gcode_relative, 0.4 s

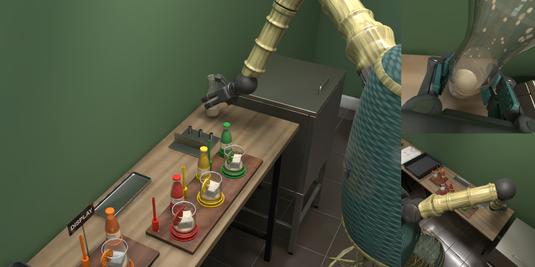R 575 -826 912, 59 -50 -64, -64 -77 0, 57. Base. Camera 463 911 1946, 8 -82 -57, -100 -9 0

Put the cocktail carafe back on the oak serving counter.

G91 G1 X0.2 Y0.2 Z-0.3 A-0.1 B0.1 C0.0 S91.2
